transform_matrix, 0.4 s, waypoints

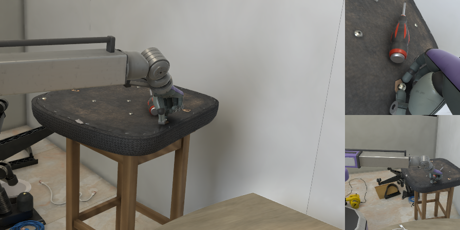R 558 730 200, 16 0 -99, -5 100 0, 3, tips 17 32 104, 18 64 105, 7 36 85, -8 32 78, -18 31 69. Camera 964 -712 783, -24 90 -35, 96 28 7
matrix: -0.985 -0.055 0.162 0.558 -0.055 0.998 0.005 0.730 -0.162 -0.004 -0.987 0.200; gripper: 0.003; thumb: 0.017 0.032 0.104; index: 0.018 0.064 0.105; middle: 0.007 0.036 0.085; ring: -0.008 0.032 0.078; little: -0.018 0.031 0.069

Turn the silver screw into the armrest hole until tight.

matrix: -0.962 -0.203 0.185 0.558 -0.199 0.979 0.042 0.731 -0.189 0.004 -0.982 0.199; thumb: 0.017 0.033 0.104; index: 0.018 0.063 0.105; middle: 0.007 0.036 0.086; ring: -0.008 0.031 0.077; little: -0.018 0.033 0.071
